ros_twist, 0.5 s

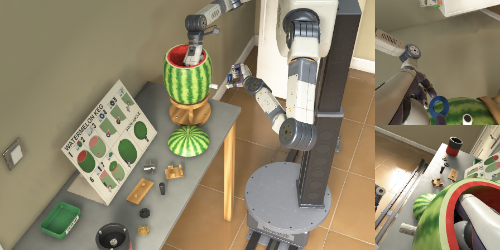R 429 28 232, -30 7 -95, 43 90 -7, 0, tips 10 37 124, 18 52 125, 6 45 63, -10 43 57, -21 42 51. L 320 50 242, 82 -38 -42, 36 92 -14, 19, tips 17 -22 107, 17 -70 108, 6 -44 67, -10 -41 60, -21 -40 54. Base. Camera 323 1679 1593, 8 -71 -70, -100 -6 -5

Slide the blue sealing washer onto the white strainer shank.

right_twist: {linear: {x: -0.004, y: 0.005, z: -0.001}, angular: {x: 0.00, y: 0.00, z: 0.00}}
right_gripper: {position: 0.000}
right_thumb: {thumb_x: -0.003, thumb_y: 0.000, thumb_z: -0.001}
right_index: {index_x: -0.001, index_y: 0.007, index_z: 0.006}
right_middle: {middle_x: 0.000, middle_y: 0.000, middle_z: 0.000}
right_ring: {ring_x: 0.000, ring_y: 0.000, ring_z: 0.000}
right_little: {little_x: 0.000, little_y: 0.000, little_z: 0.000}
left_twist: {linear: {x: 0.000, y: 0.000, z: 0.000}, angular: {x: 0.00, y: 0.00, z: 0.00}}
left_gripper: {position: 0.004}
left_thumb: {thumb_x: 0.000, thumb_y: 0.000, thumb_z: 0.000}
left_index: {index_x: 0.000, index_y: 0.000, index_z: 0.000}
left_middle: {middle_x: 0.000, middle_y: 0.000, middle_z: 0.000}
left_ring: {ring_x: 0.000, ring_y: 0.000, ring_z: 0.000}
left_little: {little_x: 0.000, little_y: 0.000, little_z: 0.000}
cmd_vel: {linear: {x: 0.000, y: 0.000}, angular: {z: 0.000}}
